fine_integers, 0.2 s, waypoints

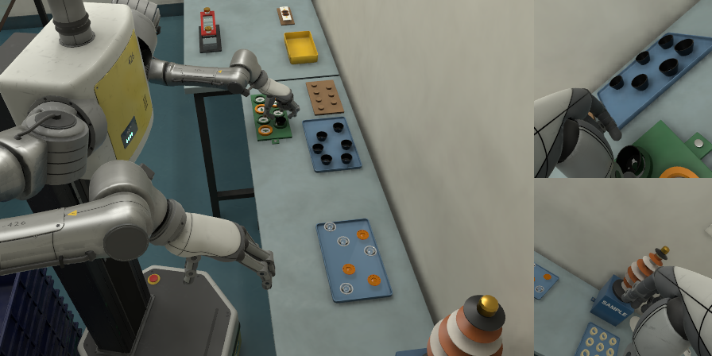R 419 -377 1241, 5 1 -100, 98 18 5, 104, tips 9 -10 133, 25 112 135, 7 113 135, -11 113 131. L 372 515 836, 4 1 -100, -99 -15 -4, 26, tips 15 -22 123, 17 -80 123, 7 -47 80, -11 -44 72. Base. Camera 577 -823 1920, -14 69 -71, 99 16 -3
41887,-37678,124111,19870,23868,590,10370,876,-998,13307,2488,11226,13492,651,11268,13534,-1136,11308,13134,37224,51505,83633,-23597,20306,-374,2590,1487,-2152,12265,1660,-8050,12320,699,-4674,8043,-1113,-4356,7152,0,0,0

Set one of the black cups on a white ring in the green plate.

41907,-37630,124108,19961,23769,589,10370,876,-994,13308,2491,11222,13493,655,11266,13535,-1140,11305,13135,37298,51567,82244,-23586,20311,-422,2637,1440,-2126,12198,1624,-8063,12319,649,-4675,8031,-1114,-4378,7034,7,22,-5
